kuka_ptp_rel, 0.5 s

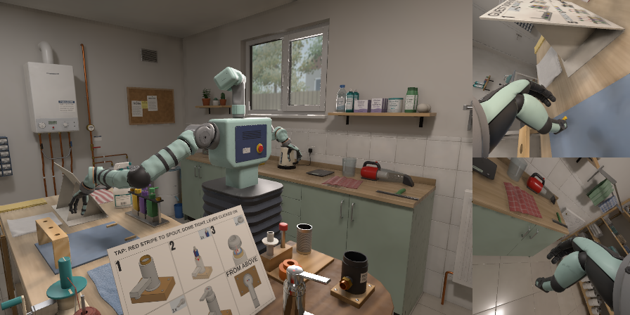R joints 69 18 113 139 -46 -78 12, 31 -561 241, 0 0 -100, -72 -70 0, 40, tips 12 13 104, 18 66 105, 3 66 105. L joints 0 62 2 81 56 -64 31, 400 640 112, -9 23 -97, -94 -34 0, 39, tips 13 -13 104, 18 -65 105, 3 -65 105. Torso joints 413. Base. Camera -973 1001 571, 69 -70 -17, -71 -70 -1

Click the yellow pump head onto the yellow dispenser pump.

R: PTP_REL {A1 4.58, A2 2.49, A3 1.74, A4 -0.03, A5 -2.56, A6 5.58, A7 -4.51}
R: GRIP(40.5)
L: PTP_REL {A1 -0.26, A2 1.33, A3 -0.48, A4 0.43, A5 0.91, A6 0.32, A7 0.67}
L: GRIP(39.5)
SET_torso({t1 -11.0})
